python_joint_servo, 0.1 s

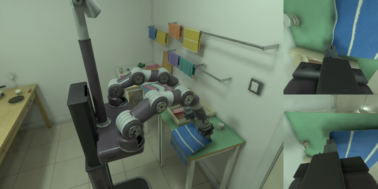R joints -11 63 22 63 1 10 89, 612 -79 64, 37 8 -93, -91 -18 -38, 2. L joints -10 65 18 67 0 9 -90, 608 93 60, 36 -6 -93, -92 16 -36, 2. Torso joints 789. Base. Camera -22 -773 927, 22 84 -50, 96 -29 -6
right.servo_j([-0.196, 1.101, 0.383, 1.096, 0.023, 0.172, 1.553])
right.gripper.move(0.002)
left.servo_j([-0.174, 1.127, 0.322, 1.162, -0.001, 0.156, -1.563])
left.gripper.move(0.002)
torso.move(0.789)
base.move(0.000, 0.000, 0.000)

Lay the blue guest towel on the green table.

right.servo_j([-0.186, 1.262, 0.275, 0.918, 0.021, 0.333, 1.556])
right.gripper.move(0.003)
left.servo_j([-0.166, 1.285, 0.221, 0.978, 0.004, 0.319, -1.567])
left.gripper.move(0.003)
